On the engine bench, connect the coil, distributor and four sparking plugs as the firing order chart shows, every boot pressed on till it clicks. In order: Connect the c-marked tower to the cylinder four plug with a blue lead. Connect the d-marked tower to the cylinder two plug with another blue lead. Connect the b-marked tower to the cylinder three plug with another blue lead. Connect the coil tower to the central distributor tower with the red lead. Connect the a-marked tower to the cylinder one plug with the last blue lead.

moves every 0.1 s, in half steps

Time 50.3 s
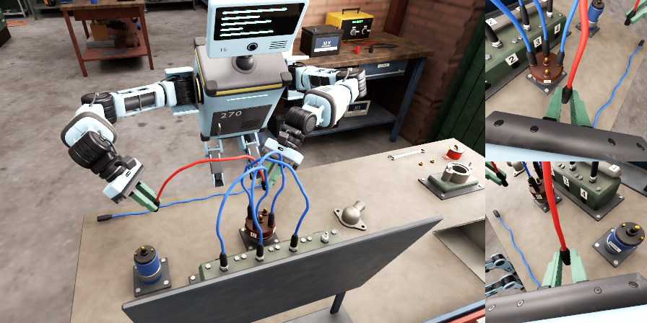C537 R440644393565574484475501403016e381615475 L515647416453570447424499565016e593602501

R436446435481546467500 L506478487473470515500
R450466435483538468500 L506494479477476514500
R466480431484534468500 L498506470479480515500
R488500442488522476500 L491518466484486510500e491532483
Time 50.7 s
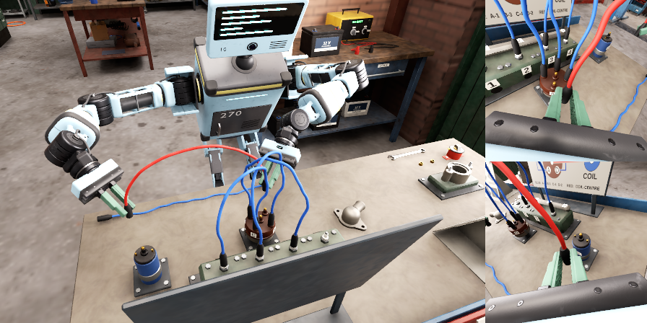C537 R429636378571553454447499416016e376618478 L515644411459553426413500549016e593599503

R509516463493510488500 L489522467492492506500e481530480
R512516481 L492516479
R506506493500502500500
L500498500
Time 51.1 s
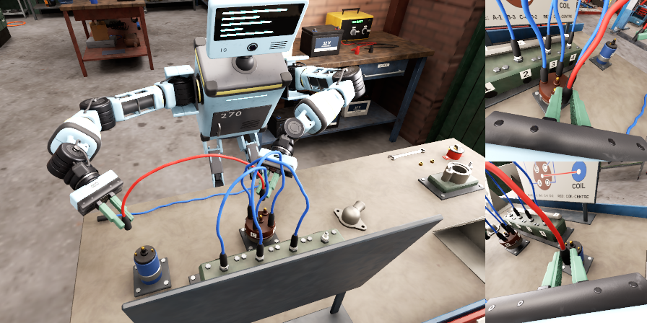C537 R431638373572548449442500418016e378620476 L514648407460550423411500546016e590603500

L500500500
hold
hold
R513504485e515494486 L502498480498500501500
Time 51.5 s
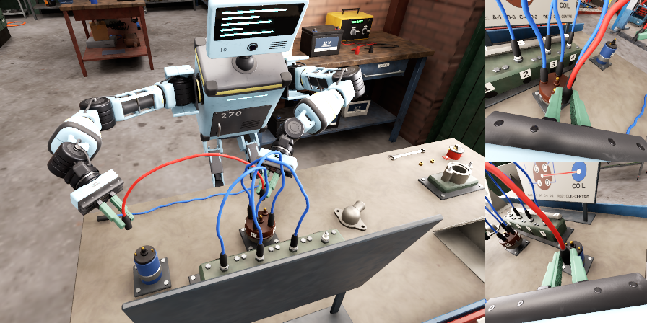C537 R431638373572548449442500418016e378620477 L514648406460550423411500546016e590603500

R526506468 L503496461
R535510458500498500500 L501500448
R535512458 L497502447
R533510466 L491502453498498499500
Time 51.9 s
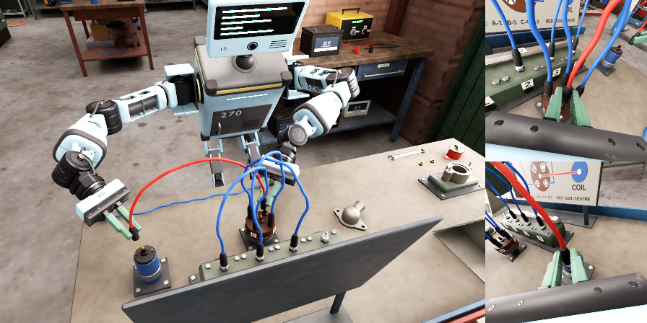C537 R438640365572548450443500418016e387620469 L514647396459549423411500546016e583603497

R528508475 L487504465
R516504488 L491504481
hold
R500498500
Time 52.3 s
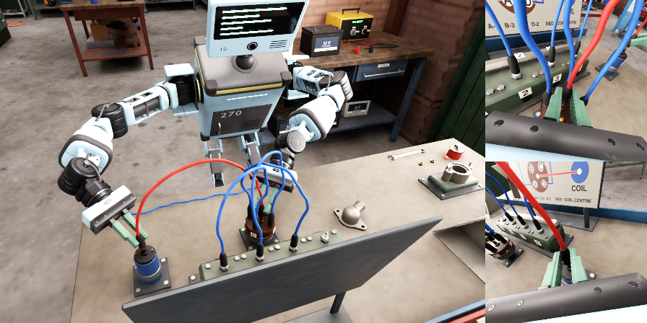C537 R441641362572548450443500418016e391620466 L512648391460548422411500546016e578605495

R500500500
hold
hold
L499502502
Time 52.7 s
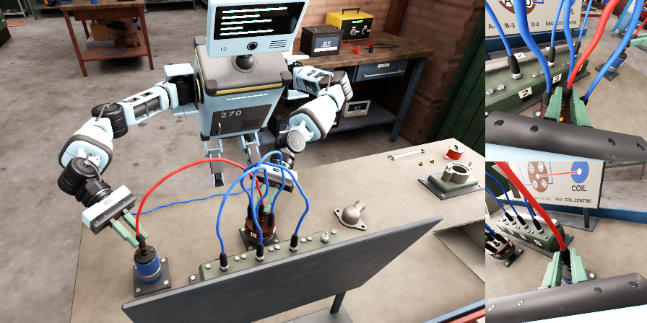C537 R441641362572548450443500418016e391620466 L512648392460548422411500546016e578605495

R500504500 L501504502
R500508500 L501508502
R501510498 L499510502
R500510500 L498512501
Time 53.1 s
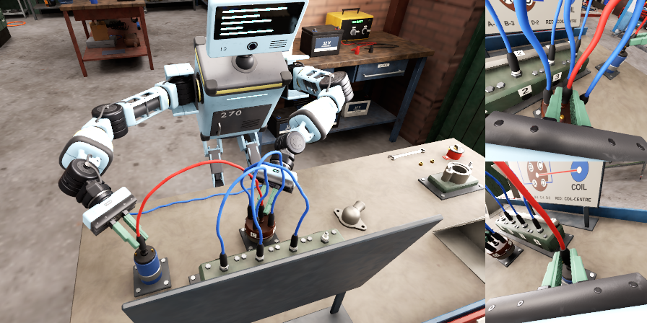C537 R441642361572548450443500418016e391621466 L512650392460548422411500545016e579606495

R500510500 L500512500
R500512500 L500510500
R500512500 L500512500
R500514500 L500514500
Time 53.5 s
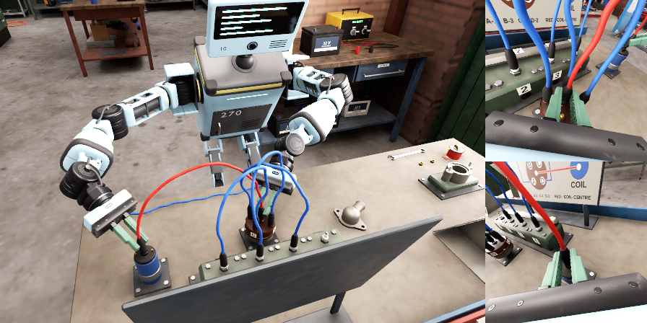C537 R441644361572547450443500418016e391622466 L512651392460548422411501545016e579608494

R500516500 L500518500e496502499
R500520500 L500520500
R500522500 L500522500
R500526500 L500526500
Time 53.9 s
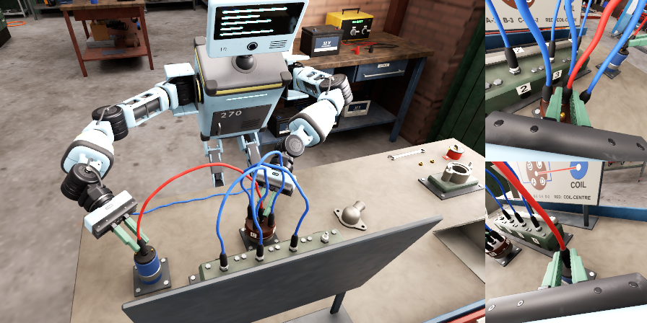C537 R441645362573546449443499418016e391623466 L512652392460546421411501545015e579609494

R501530498 L500530500
R501534498 L500534500
R500532500 L500532500
R500536500 L500538500
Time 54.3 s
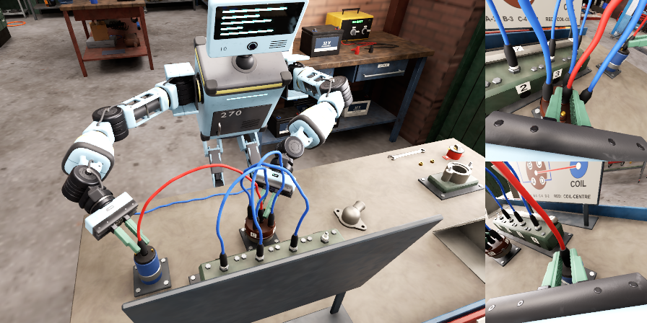C537 R441646362573545448443499418016e391624466 L512653392460546421411501545016e580611494

R501540498 L500542500
R500506494502500501500 L499506496502500499500
L501506498505500497500
L501506498
